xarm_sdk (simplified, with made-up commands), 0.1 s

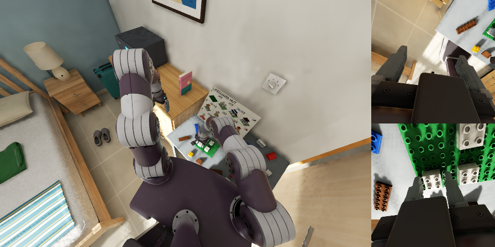R 401 92 31, -1 0 -100, -24 -97 0, 43. L 390 395 325, 0 0 -100, 0 -100 0, 94. Base. Camera 5 33 936, 48 23 -85, 43 -90 0
right.set_servo_cartesian([400.9, 92.4, 30.9, 179.7, 0.8, -13.9])
right.set_gripper_position(384)
left.set_servo_cartesian([390.2, 394.9, 324.7, 179.9, 0.1, 0.0])
left.set_gripper_position(850)
base.move(0.0, 0.0, 0.0)

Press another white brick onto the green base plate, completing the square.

right.set_servo_cartesian([401.6, 88.8, 66.0, 179.7, 0.7, -13.9])
left.set_servo_cartesian([389.9, 394.8, 324.8, 179.9, 0.1, 0.0])
